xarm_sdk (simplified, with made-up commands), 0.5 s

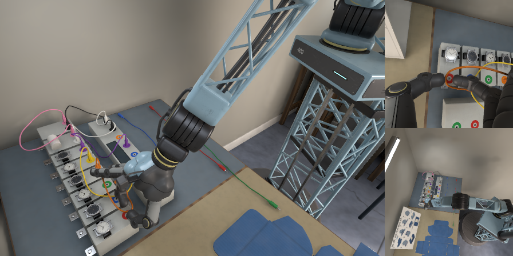R 804 333 101, 50 7 -86, 47 -85 21, 13, tips 0 -19 158, 30 123 158, 0 17 160, -30 124 157. Base. Camera 756 662 612, -22 -76 -61, -97 21 9
arm.set_servo_cartesian([803.9, 333.5, 101.1, 166.1, -27.5, 35.5])
arm.set_gripper_position(75)
arm.move_thumb(0.0, -19.4, 158.3)
arm.move_index(30.3, 123.4, 158.3)
arm.move_middle(0.0, 17.3, 159.8)
arm.move_ring(-30.3, 124.3, 157.1)
base.move(0.0, 0.0, 0.0)

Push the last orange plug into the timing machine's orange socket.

arm.set_servo_cartesian([805.0, 333.5, 97.8, 166.1, -27.6, 35.6])
arm.set_gripper_position(64)
arm.move_thumb(0.0, -17.4, 157.3)
arm.move_index(30.3, 125.1, 156.6)
arm.move_middle(0.0, 16.3, 159.8)
arm.move_ring(-30.3, 124.3, 157.0)
base.move(-0.2, 0.0, 0.0)
